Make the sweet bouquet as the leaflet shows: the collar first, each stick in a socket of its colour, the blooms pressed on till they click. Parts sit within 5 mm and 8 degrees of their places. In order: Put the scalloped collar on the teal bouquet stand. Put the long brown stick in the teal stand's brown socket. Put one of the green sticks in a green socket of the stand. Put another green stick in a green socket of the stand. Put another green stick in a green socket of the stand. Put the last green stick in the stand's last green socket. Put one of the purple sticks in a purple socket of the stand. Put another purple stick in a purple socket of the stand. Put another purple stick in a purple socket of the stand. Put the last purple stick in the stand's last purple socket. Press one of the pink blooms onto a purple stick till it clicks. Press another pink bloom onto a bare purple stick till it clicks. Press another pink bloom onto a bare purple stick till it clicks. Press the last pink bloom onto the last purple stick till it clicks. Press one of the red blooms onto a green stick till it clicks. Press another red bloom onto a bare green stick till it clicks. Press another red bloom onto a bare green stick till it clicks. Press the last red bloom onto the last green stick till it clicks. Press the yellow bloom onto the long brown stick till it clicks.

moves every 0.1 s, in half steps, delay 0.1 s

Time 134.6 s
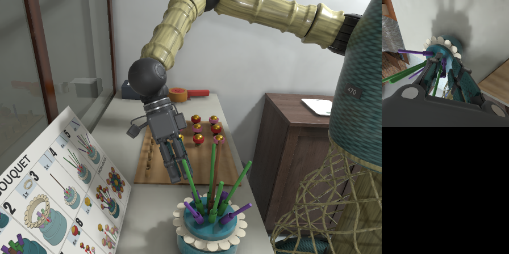C527 R499594378538586466503536593026e509501505

R500498500
R493484505
R485468514
R477454528
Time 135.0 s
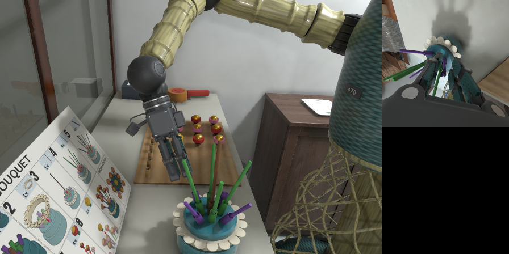C527 R498593379538586466503536593026e510500505

R472450544502500500500e511480539
R467458567504500503500e515482554
R468472588505498505500e520480567
R467484600505498505500e524480569
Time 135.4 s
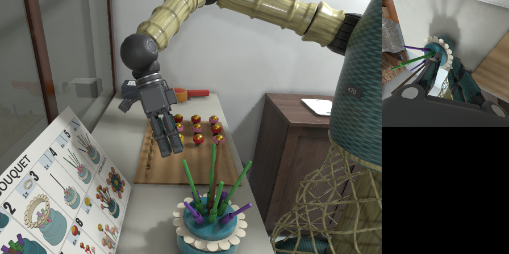C527 R492584388537587467503535594026e512495514

R469492604507500507500e526480568
R471498604510500510500e528480568
R473502605512500510500e528480560
R473506605514500513500e530478558
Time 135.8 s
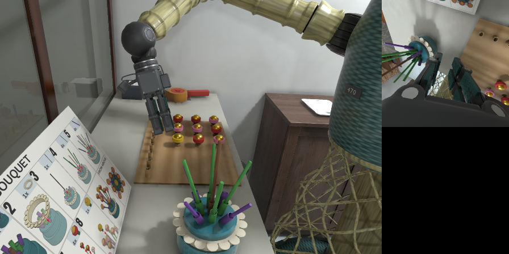C527 R485581413531591472501530596026e518491529

R475508605516500515500e531478554
R474508607516500515500e533480555
R476510607516498515500e533482553
R477514605516498515500e533486551
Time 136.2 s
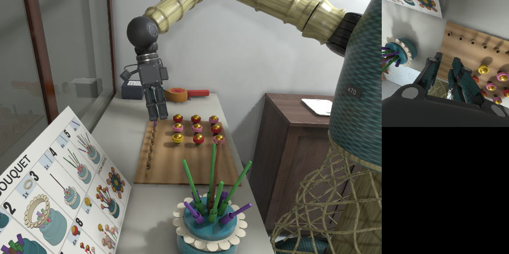C527 R480583434522595479499521598026e525487542

R477516604516500515500e534486549
R477518605516500515500e532492547
R475518605514500515500e534496549
R477522604512500512500e534500549
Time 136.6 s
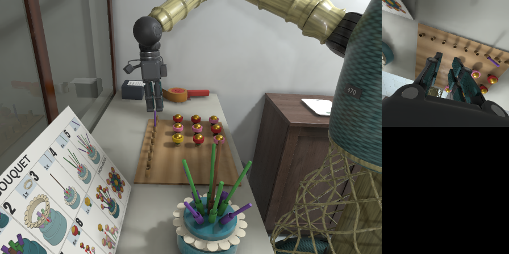C527 R474586459510599490496510599026e532485554

R477524604512500510500e532504547
R479526604512500510500e530512546
R480530600509500508500e532514547
R479532592507500505500e527518540
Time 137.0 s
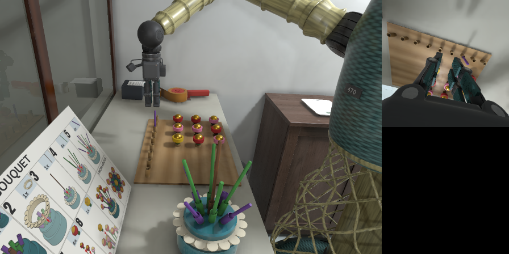C527 R469592482503600498496503600026e540487565

R481534580505500505500e520522532
R489530551
R495526526
R499520508
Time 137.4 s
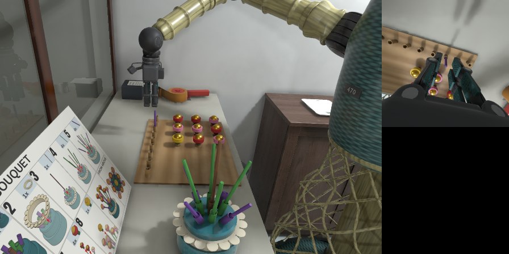C527 R466599497500600499496501600026e544491572

R500512500
R500506498
hold
hold
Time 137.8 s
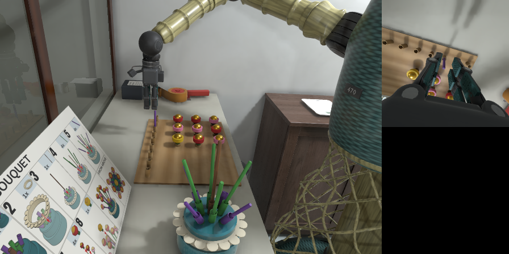C527 R465602497500600500496500600026e544492572

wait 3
R502498498
hold
R500498498
hold
hold
R502520500
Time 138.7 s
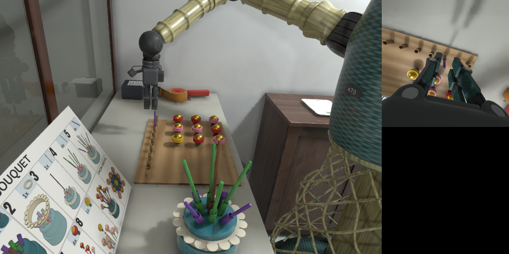C527 R465601497500600500496500600026e544492572

R502540502500500498500
R500548502e487522494
R500544500e489522496
R502528498
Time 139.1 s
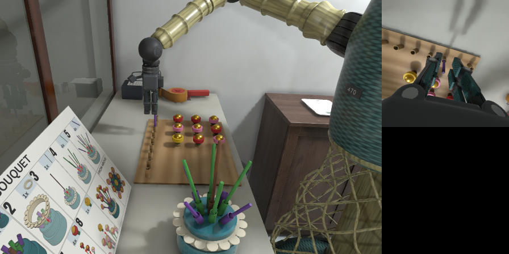C527 R465607497501600500496500600026e542494570

hold
hold
R502498500500502500474
hold
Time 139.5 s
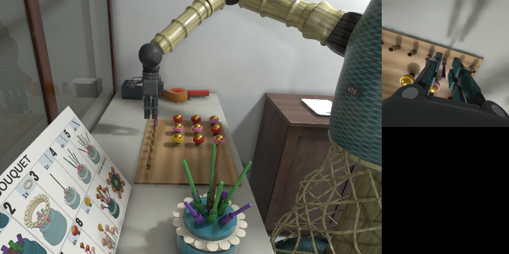C527 R466612497501600500496500600026e541496570

R500498500500500500500
R500498498
R500496498
R500478498
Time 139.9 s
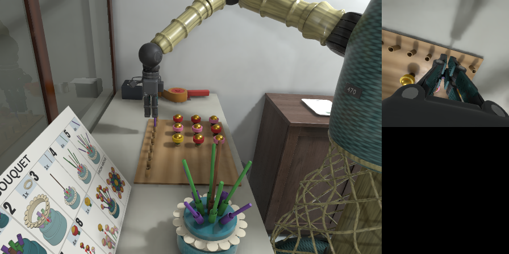C527 R466612497501600500497500600007e541496570

R500458498
R503440494e518478511
R509432485e517478509
R524434460498500502500e512470500
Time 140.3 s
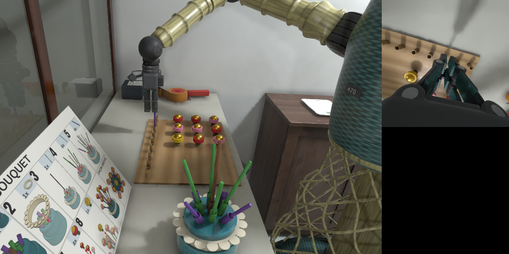C527 R466604497501600500496500600007e543493571

R537438432e504468491
R549448413495500503500e500470488
R554458408493500505500e499472486
R558466407491500506500e498478487
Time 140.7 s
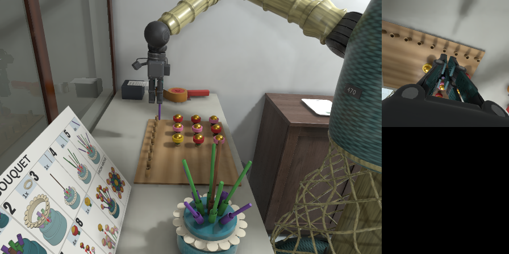C527 R473591484499600498497502600007e545486570

R560470407490500508500e497480485
R560472407488500510500e497478485
R564476404486498510500e493478480
R564480404486498512500e490480478
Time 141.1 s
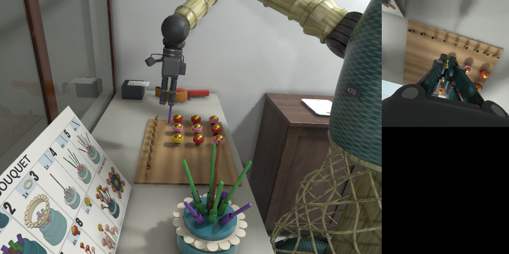C527 R484585467493599493496507600006e544481567

R564482406486500512500e487482473
R564484404484500511500e484480467
R564486404484500511500e481480460
R564488404486500512500e476480453
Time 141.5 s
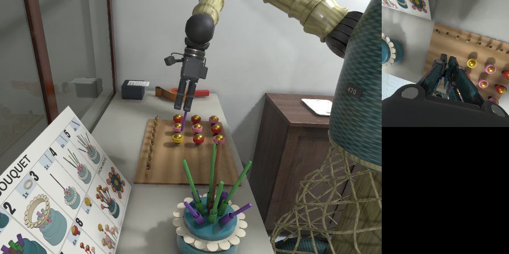C527 R499580444483597482495518598006e541476560

R565488402486498512500e470482444
R563490402486498512500e465484435
R561494401486500512500e463488426
R561498401486500510500e460494417
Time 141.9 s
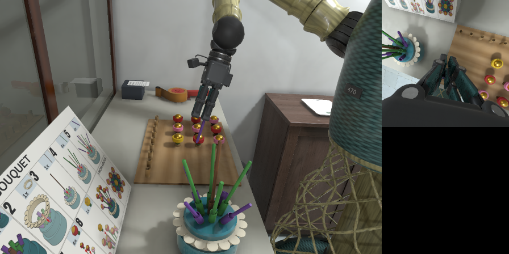C527 R513577424474593473493526596006e535471547

R559498399488498508500e458496409
R555498398491498506500e458500399
R553502398493500505500e457508392
R546506405495500503500e463510393
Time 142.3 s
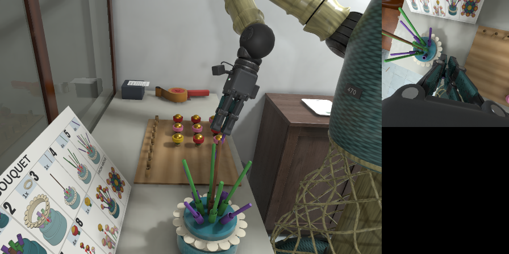C527 R525577403468588466490533594006e526469527

R536512417495500503500e471510405
R516516444
R503520470
R496516489
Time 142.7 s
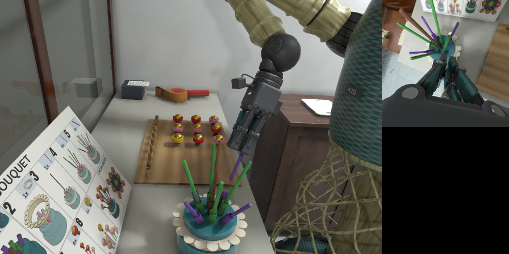C527 R533579386466587464490535593006e519471506

R495512495
hold
hold
hold
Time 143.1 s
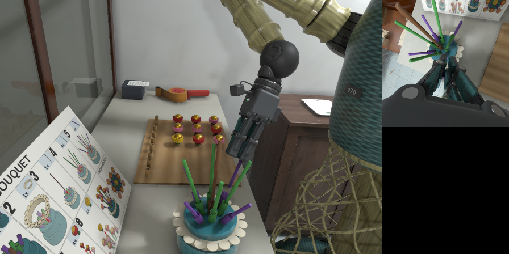C527 R532582384466587463490535593006e518473504

hold
hold
hold
R500500500
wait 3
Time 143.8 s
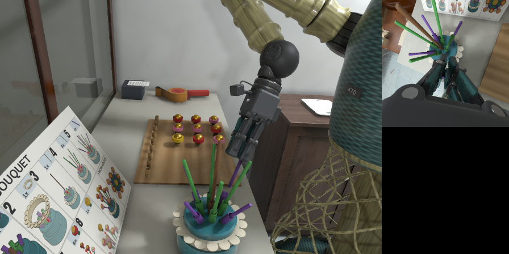C527 R532582384466587463490535593006e518473504

R496508499
R492516501500500498500
R490520498
R493520495
R494522491
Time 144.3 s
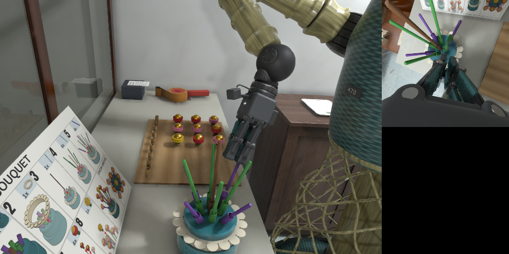C527 R530585384467587464490535593006e517475504

R490526488
R488528488
R490526490
R495516493
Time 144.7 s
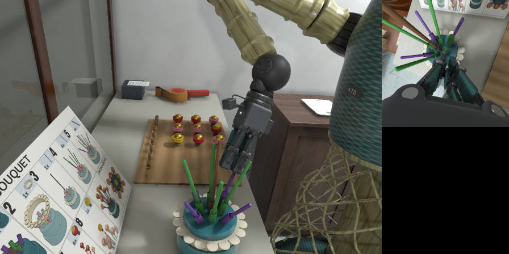C527 R529589382467587463490536593007e515480501

hold
R500500500
hold
R500500500502500500519
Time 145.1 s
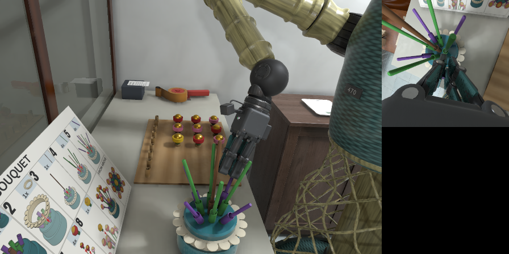C527 R528592381467587463490535593007e514481500

hold
hold
hold
R502496502
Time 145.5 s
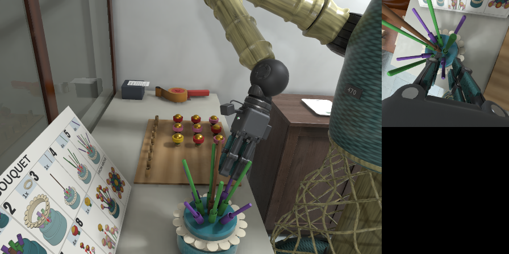C527 R528592381467587464490535593026e514481499

R507484507
R514468515
R519454528
R523450543500500498534
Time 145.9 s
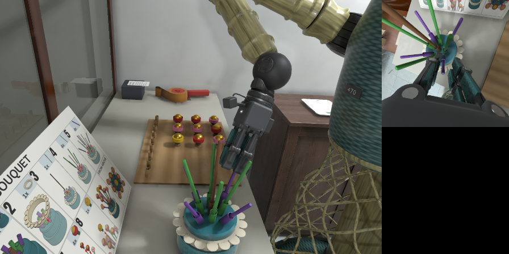C527 R530587383467587464490535593026e516478502

R520464569503500496500e527472574
R516484592507500495500e528482593
R511500606510500492500
R507512607512500488500
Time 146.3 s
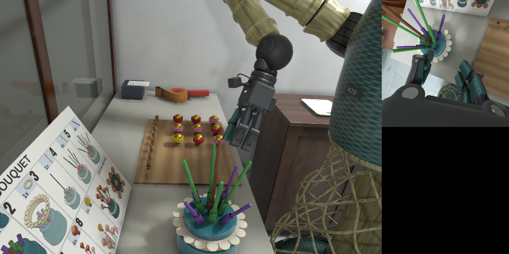C527 R533581399469589467491532594060e521472517

R505520607515500486500
R503526606517500485500e536500582
R501530606519500483500e533506575
R499534606519500483500e534508569
